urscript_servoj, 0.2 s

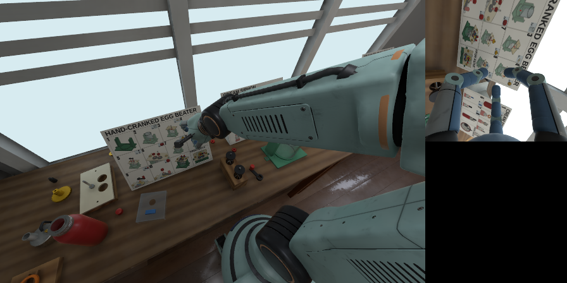R joints -13 -17 139 -9 13 33, 405 87 279, 65 13 -75, 76 -25 61, 34, tips 0 -25 147, 21 12 147, -21 12 146. Torso joints 318. Base. Head -25 50. Camera 38 177 666, 58 -27 -76, -42 -91 0
servoj([-0.2316, -0.2970, 2.4200, -0.1621, 0.2292, 0.5718])
rq_move(194)
set_thumb([0.000, -0.025, 0.147])
set_index([0.021, 0.012, 0.147])
set_middle([-0.021, 0.012, 0.146])
set_torso([0.318])
set_base([0.000, 0.000, 0.0000])
set_head([-0.4370, 0.8710])

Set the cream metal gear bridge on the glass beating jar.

servoj([-0.2294, -0.2980, 2.4206, -0.1577, 0.2293, 0.5663])
set_index([0.022, 0.013, 0.147])
set_middle([-0.022, 0.013, 0.146])
set_base([0.004, 0.029, -0.0019])
set_head([-0.4351, 0.8723])
